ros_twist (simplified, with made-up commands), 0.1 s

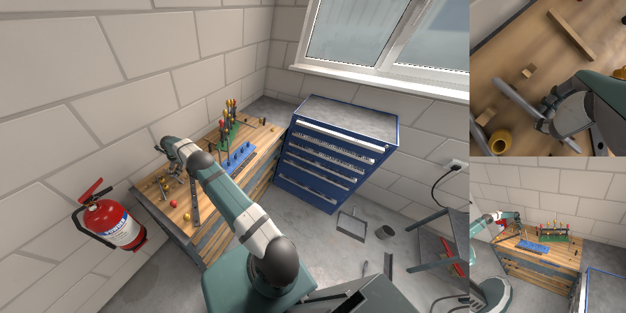R 702 220 34, -29 53 -80, 39 -70 -60, 7, tips 15 35 124, 24 57 126, 7 57 125. Base. Head -25 45. Camera 14 138 776, 64 -30 -71, -42 -91 0

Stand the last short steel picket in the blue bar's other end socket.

twist: {linear: {x: 0.000, y: 0.000, z: 0.000}, angular: {x: 0.00, y: 0.00, z: 0.00}}
gripper: {position: 0.000}
thumb: {thumb_x: 0.000, thumb_y: 0.019, thumb_z: -0.005}
index: {index_x: 0.000, index_y: 0.000, index_z: 0.000}
middle: {middle_x: -0.002, middle_y: -0.011, middle_z: -0.006}
cmd_vel: {linear: {x: 0.000, y: 0.000}, angular: {z: 0.00}}
head: {pan: 0.00, tilt: 0.00}
